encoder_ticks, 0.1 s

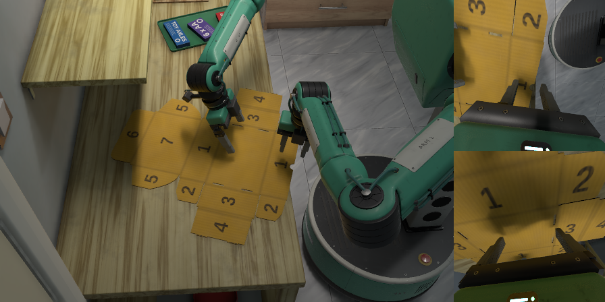R joints 83 9 -102 68 -69 81 -106, 586 35 38, -38 13 -92, -32 -95 0, 110. L joints 80 39 -101 126 68 -79 -18, 436 115 48, 9 -4 -100, -94 31 -10, 47. Torso joints 601. Base. Camera 686 908 1048, -6 -63 -78, -100 8 0
2990,2148,888,2821,1265,2967,844,110,2963,2490,896,3481,2823,1154,1841,47,601,0,0,2048

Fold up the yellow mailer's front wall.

2975,2136,895,2777,1284,2988,813,110,2948,2487,887,3471,2804,1165,1834,44,601,0,0,2048
